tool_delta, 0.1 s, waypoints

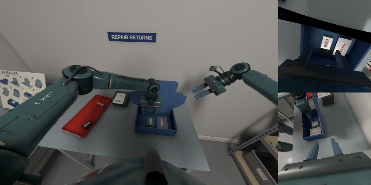R 333 357 411, -66 74 9, 13 0 99, 40. L 66 477 368, 1 100 1, 100 -1 -10, 73. Base. Head 7 40. Camera 581, 0 65 76, 100 0 0

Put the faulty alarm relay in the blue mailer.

R500501500 L487423483500499483503 B500500500 E498497
